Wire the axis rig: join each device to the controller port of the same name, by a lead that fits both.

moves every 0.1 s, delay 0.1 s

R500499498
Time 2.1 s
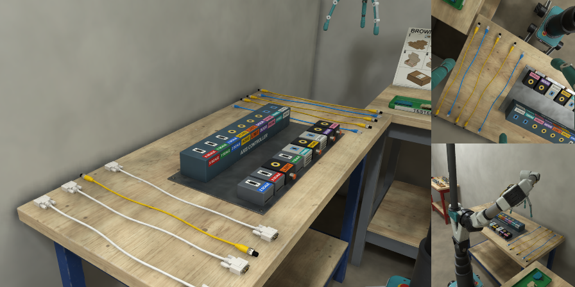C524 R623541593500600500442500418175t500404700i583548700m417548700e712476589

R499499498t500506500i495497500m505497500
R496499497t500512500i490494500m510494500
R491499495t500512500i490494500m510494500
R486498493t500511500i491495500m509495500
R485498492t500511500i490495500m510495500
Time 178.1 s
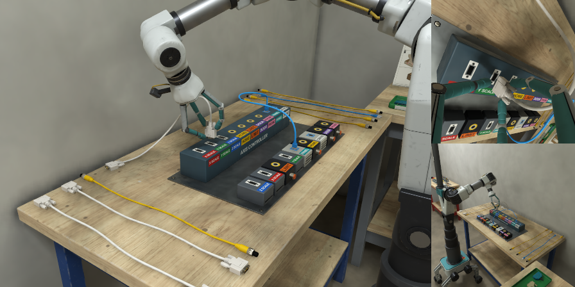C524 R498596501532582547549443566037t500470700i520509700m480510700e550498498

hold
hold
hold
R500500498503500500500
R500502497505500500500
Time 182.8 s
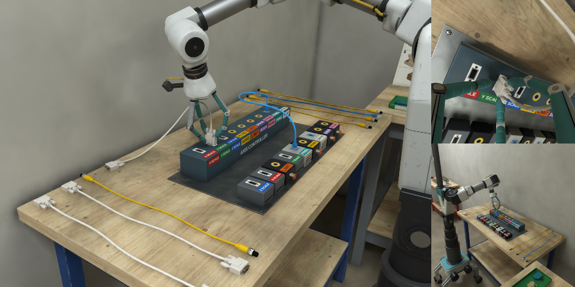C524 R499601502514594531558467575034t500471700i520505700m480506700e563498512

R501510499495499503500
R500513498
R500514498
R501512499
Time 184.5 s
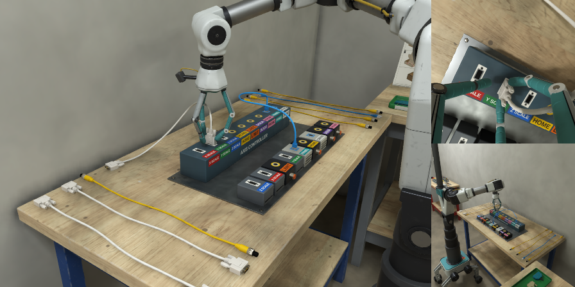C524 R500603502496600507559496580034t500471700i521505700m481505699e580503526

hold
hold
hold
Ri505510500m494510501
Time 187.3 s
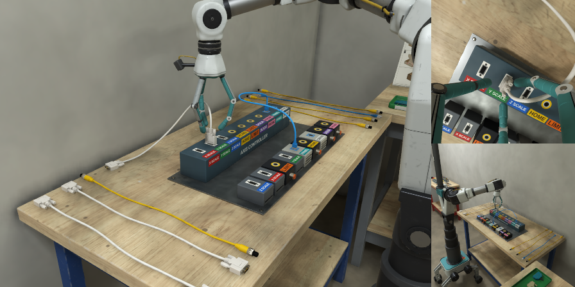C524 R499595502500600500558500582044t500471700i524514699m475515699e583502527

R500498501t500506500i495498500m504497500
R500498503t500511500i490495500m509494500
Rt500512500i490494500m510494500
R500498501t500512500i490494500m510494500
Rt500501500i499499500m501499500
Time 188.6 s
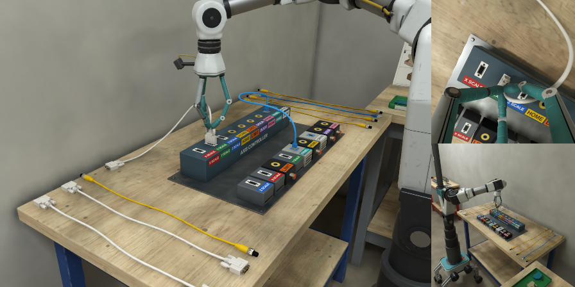C524 R499595503500600500557500582000t500495697i506503698m492503698e583502527

Rt500496501m500502501
R501500498t500499500
R501501497t500501500i499500500
R501503497t500501500
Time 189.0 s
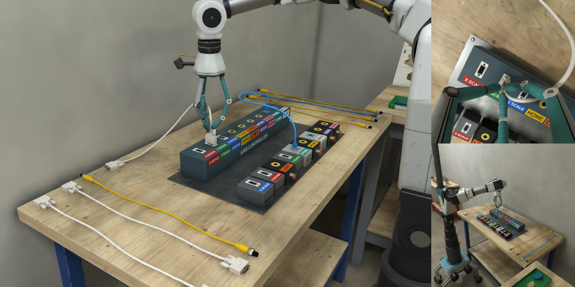C524 R499595503500600500557500582008t500490700i509505700m492506700e583502527

R501504496m500499500
R500506497i499499499
R500508497
R500510498m501500500
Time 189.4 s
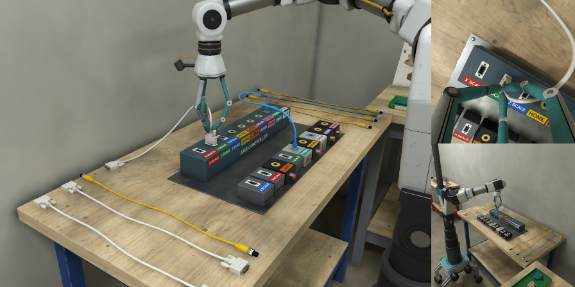C524 R499596502500600500558500582007t500490700i509505700m491505700e583502527

R500512498i499500500
R500514499
R500515499i498500501
R501515499
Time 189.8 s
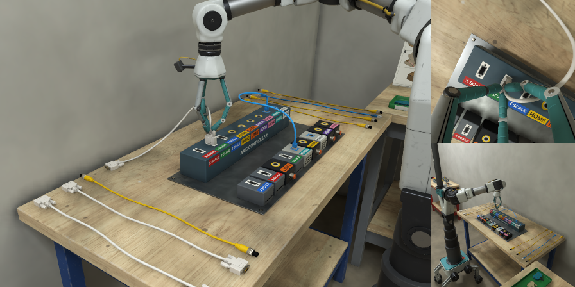C524 R499597502500600500558500582007t500491700i509505699m492505698e582503527

hold
Rm500500503
Ri499500502m499500503
Ri499500503
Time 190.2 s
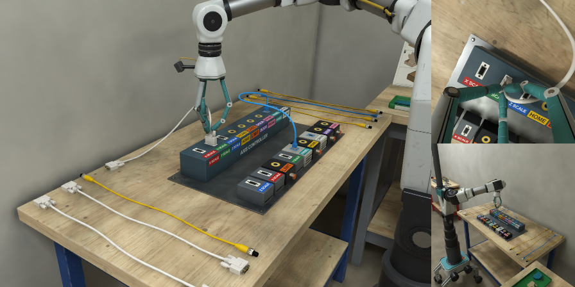C524 R499597502499600501558500582005t500491700i508504698m493504698e582503527

Rm499500504
Rm499501504
R501515499
Rt500499500i501501502m497501503
R501513499t500493500i506504502m491505503
R501509499t500488500i513508502m484509503
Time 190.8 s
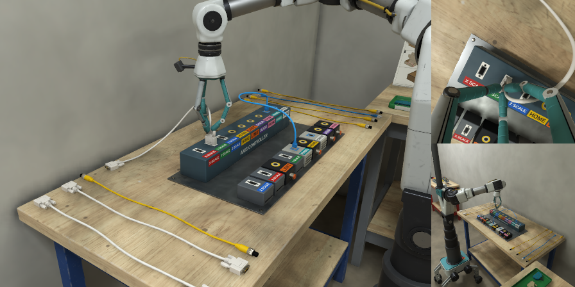C524 R499596502499600501558500582006t500490700i508504699m493504699e582503527

R501506499t500490500i516510502m481510503
R501502499i518509503m480510504
R502501499i517509504m480509504
Ri514506503m483508504
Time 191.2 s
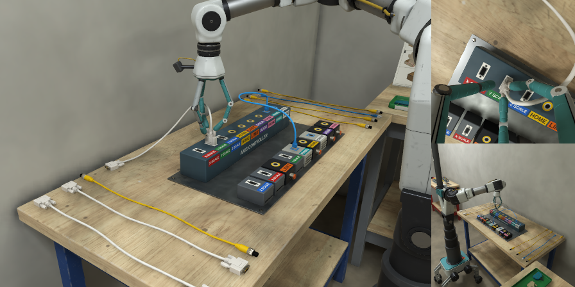C524 R499597502500600500557500582031t500478700i521513700m484510698e582503527

R503501499i498498500m485507504
R501496499i493496498m505497499
R501491498m510495498
R501486498i496498499m510495498
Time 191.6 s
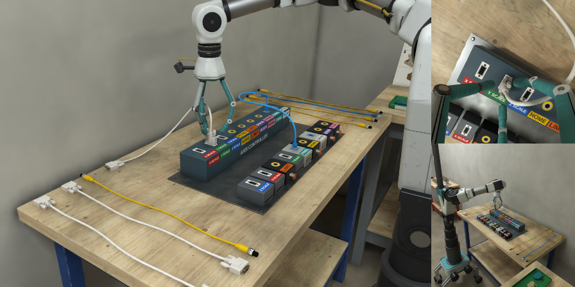C524 R499597502500600500558500582039t500478700i522513700m473515701e582503527

R500483499
R500483499
R500487499
hold
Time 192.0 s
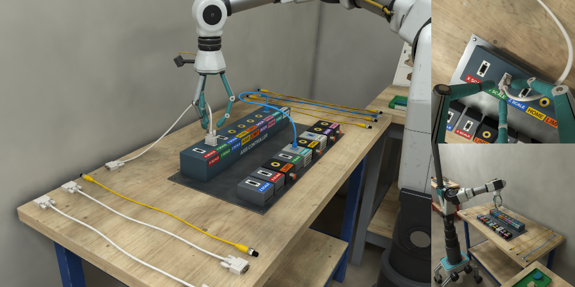C524 R499593502500600500557500582032t500478700i519511700m480511700e583502527

hold
hold
hold
Rt500496500i503502500m498502500
R500498498t500491500i508504500m493504500
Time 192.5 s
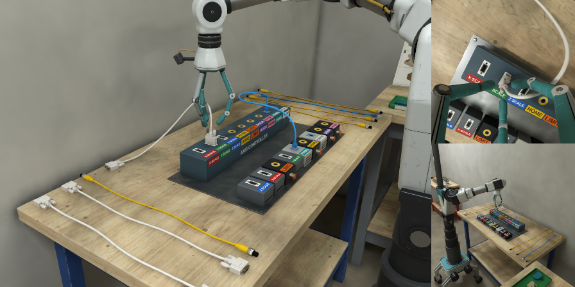C524 R500591502500600500557500582032t500478700i519511700m480511700e583501527

Rt500492500i507504500
hold
hold
hold
R501498499
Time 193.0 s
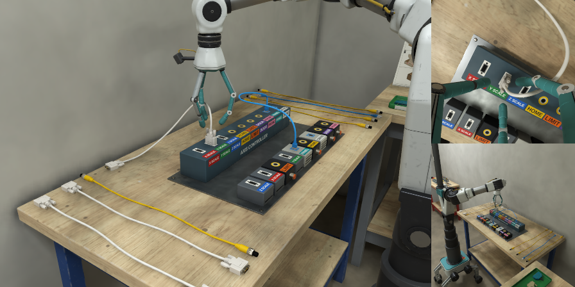C524 R499591502500600500558500582049t500469700i527515700m473515700e583501527

R501495498
R501489498
R501480498500499500500
R501473498500496500500
R501472498500488500500e505490499
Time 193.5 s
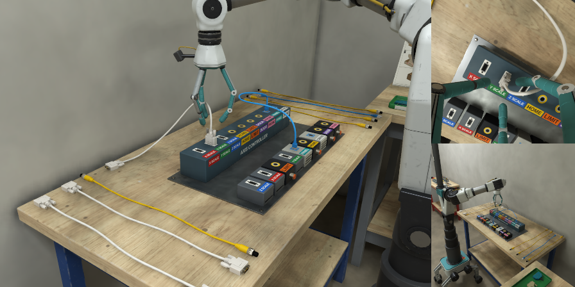C524 R500589502500600500557500582049t500469700i527515700m473515700e584500527

R502475498500479500500e505493500
R502480498500471500500e505496501
R503484498499466500500e505499502
R504485498499463500500
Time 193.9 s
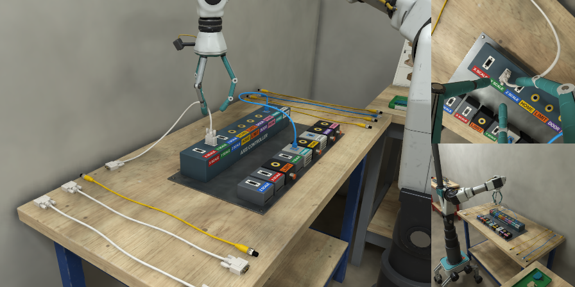C524 R500581502500600500542500591049t500469700i527516700m473515700e585497527

R504486498499462500500
R504485498499462500500
R504486499499462500500
R503486499499462500500
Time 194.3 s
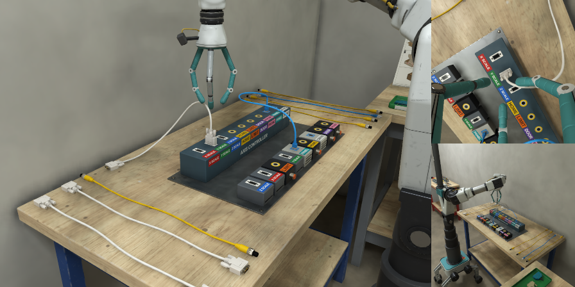C524 R501577502500600499503501600049t500469700i527516700m473515700e587497527

R503486500499462500500
R503486500499461500500e502500501
R503486500499463499500
R503488500500468499500
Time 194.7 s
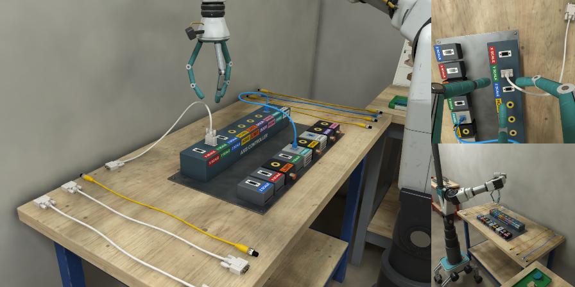C524 R502573502501600498463503593049t500469700i527516700m473515700e587497528

R502490499500475499500
R501494499500484500500
hold
hold
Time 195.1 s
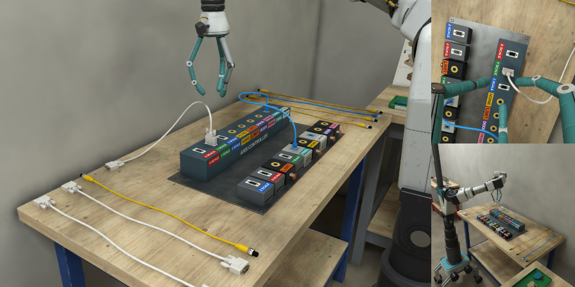C524 R503570502502600498437503577049t500469700i527516700m473515700e587497528

hold
hold
R497499499499504499500t500501500i499499500m501500500
R493499500498509498500
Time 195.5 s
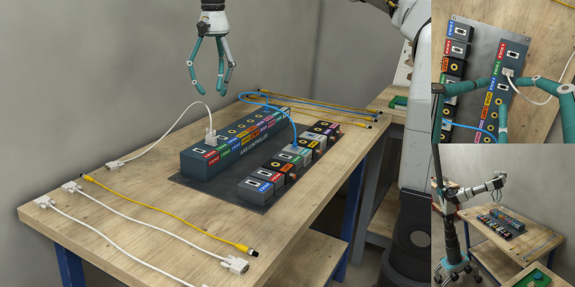C524 R503569503502600497435503576049t500469700i527516700m473515700e587497528

R485500501497517497500
R478501503495524497500
R472501504494530497500
R470501505493533497500
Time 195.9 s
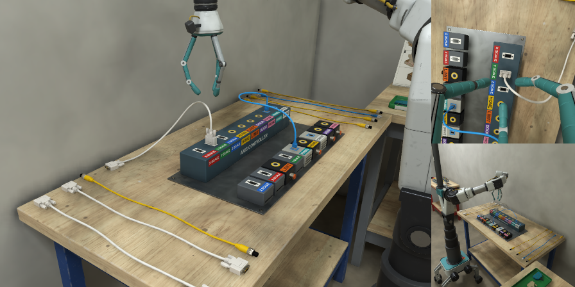C524 R498570503504600493450508586047t500470700i526515700m474515700e584498526

R469501506492535497500
R470501506492535498500
R470501507492536499500e484509493
R471502507492536500500
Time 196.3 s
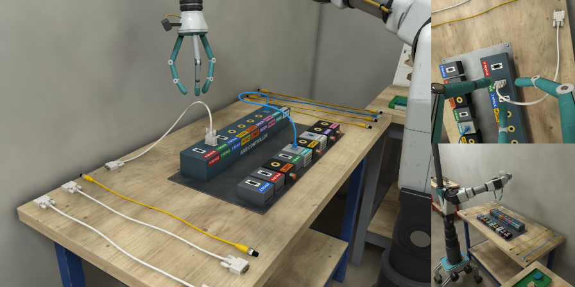C524 R488570505503598483485518597047t500470700i526515700m474515700e576501523

R471502507492536501500
R472502507492535502500
R472502508492535503500
R472501507492535504500
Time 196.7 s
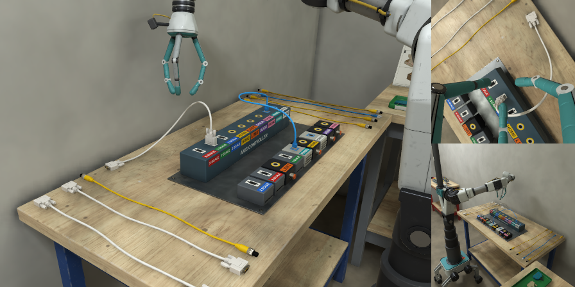C524 R479571507494596474522526594047t500470700i526515700m474515700e573504522

R473501507492535504500
R472502507492535505500
R467503509491533507500
R461506510490529509500
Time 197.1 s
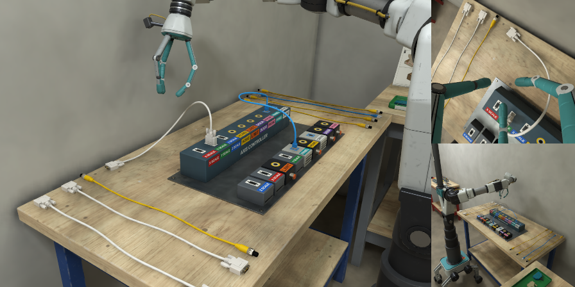C524 R469572509480593471553535577047t500470700i526515700m474515700e573507523

R458514509488523512500
R459525507487518514500
R469538504487515515500
R479548501488513516500
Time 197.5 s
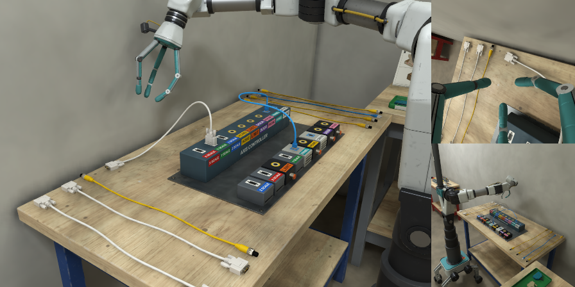C524 R455577512461586466565551556047t500470700i526515700m474515700e572514524

R487555497489511516500e523551515
R491558495490511516500
R492560494490511516500
R492561494491511516500
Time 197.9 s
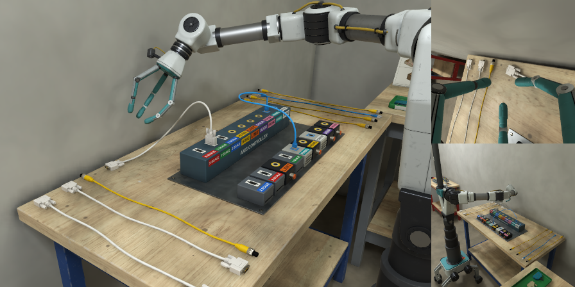C524 R449593511444574463561568541047t500470700i526515700m474515700e578529528

R492560494491510516500
R493557493492510515500
R494547495494508513500
R496535496496507510500
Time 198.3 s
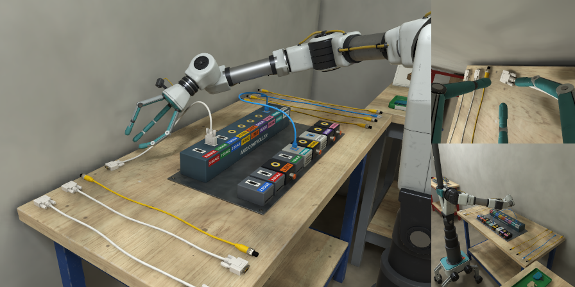C524 R445611510429560463553580527047t500470700i526515700m474515700e584548528

R498520497
hold
hold
hold
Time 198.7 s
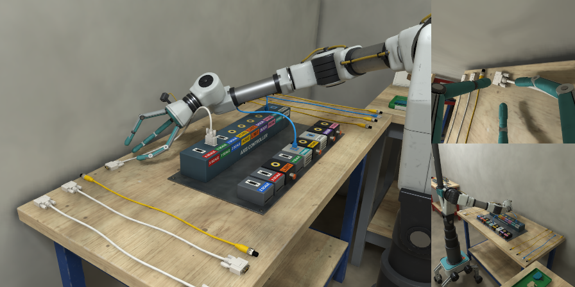C524 R444617510423554465549584523047t500470700i526515700m474515700e587559526

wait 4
R500498498
hold
hold
R495499496500499501500
R490499494
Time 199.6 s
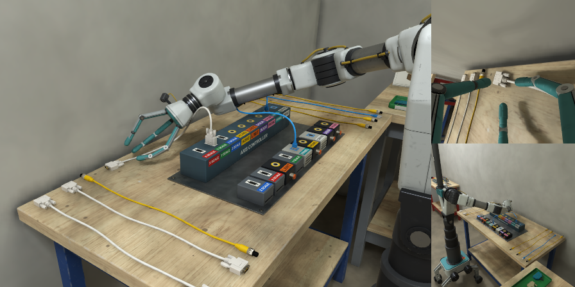C524 R444617509423554465548584523047t500470700i526515700m474515700e587560526

R482500491500498500500
R477501489500497500500
R474502487
R475504488500498500500
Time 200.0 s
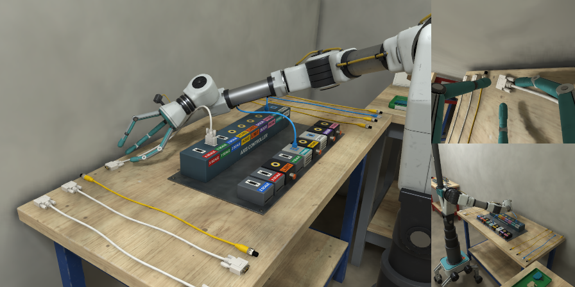C524 R438618507424553463547585524047t500470700i526515700m474515700e582561523

R479507489
R484510491500499500500
R490511493
R494510496
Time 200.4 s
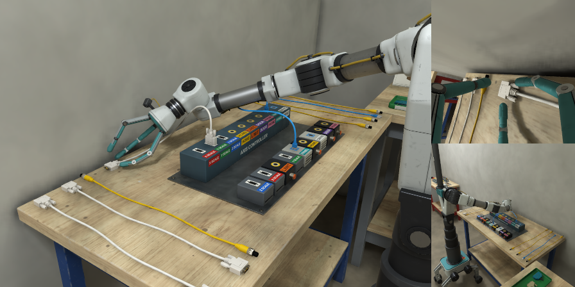C524 R432620504425553461547585524047t500470700i526515700m474515700e574563517

R498508497
R500506498
hold
R500502498i500501500m500501500
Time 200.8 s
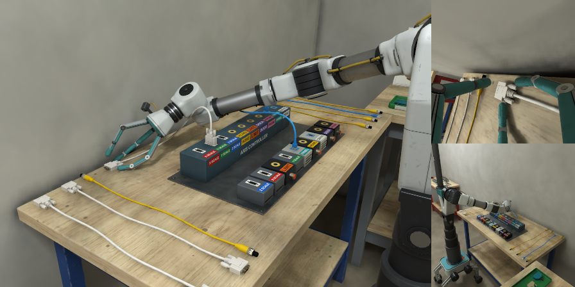C524 R431623504425553461547585524046t500470700i526514699m474514700e572565515

hold
Ri500502500m500503500
hold
Ri500503501
Ri488495500m512495500
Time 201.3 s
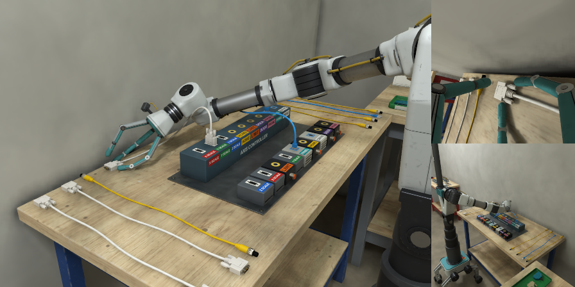C524 R430623504425553461547585524046t500470700i526513699m474513699e572565514

Ri482492497m518491497
Ri486494498m514494498
Ri488499498m513499498
Ri488501498m512501498
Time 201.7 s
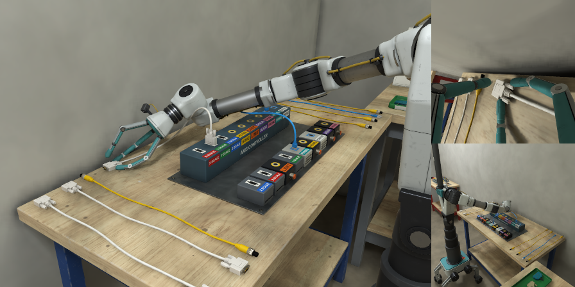C524 R430624503425553461547585524038t500470700i521508700m478508700e572565514

hold
Rm512499498
hold
hold
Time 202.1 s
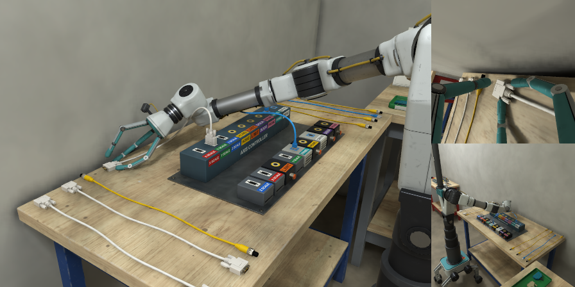C524 R430624503425553461547585524039t500470700i521510700m478509701e572565514

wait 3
R501499499
hold
hold
R501493499501500499500
R501487499501500498500
R500477499502500497500
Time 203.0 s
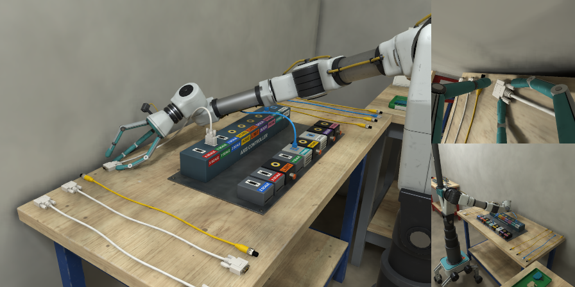C524 R431623504425553461547585525039t500470700i521511700m478509701e572565514

R500471498502500496500
R499469498502500496500
R500474498502500496500
R500482498
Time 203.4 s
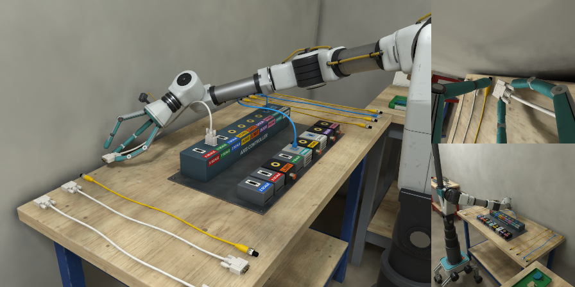C524 R430616504427557462550582526039t500470700i521511700m478509701e571559518

R501490498501500498500
hold
hold
hold
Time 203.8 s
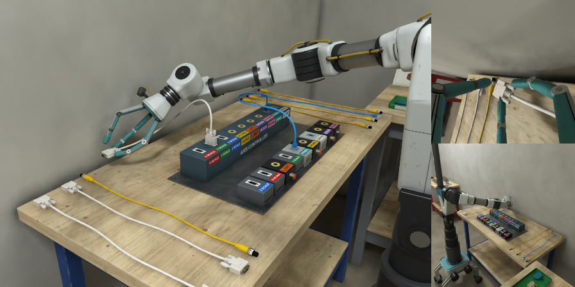C524 R430613504428559463552581527039t500470700i521511700m478509701e571554519

hold
R506492498502500497500e501487504
R514485497504499494500e503473511
R527471495508498488500
R540461494511497482500
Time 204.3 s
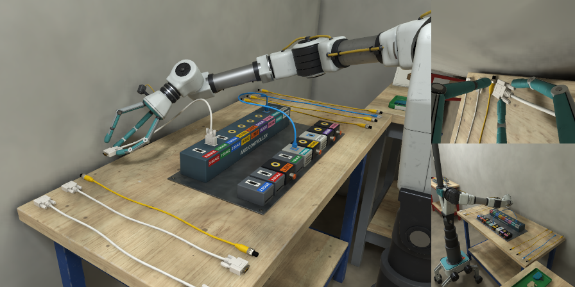C524 R433611503430562464555578529039t500470700i521511700m478509701e571551520

R549452492514496478500
R554449492517496476500
R557449492518496476500
R558451492520495476500
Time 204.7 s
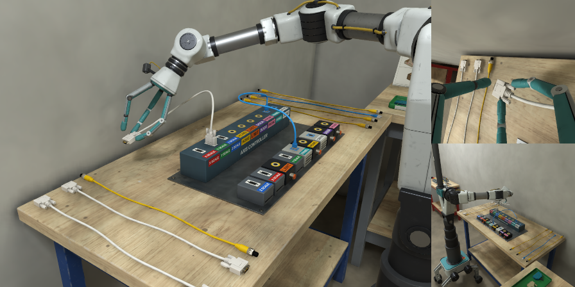C524 R448598502447580472568560542039t500470700i521511700m478509701e575528526

R561459492520495477500
R564469491520495478500e508438490
R568483491520495480500e512446491
R571493490520495481500
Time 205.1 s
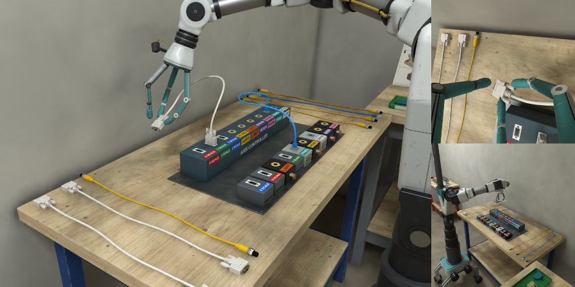C524 R468587500468594488577533555039t500470700i521511700m478509701e578504525

R573501490520495482500
R574505490520495483500
R574507490520495484500e511474494
R574507489520494485500e510481496
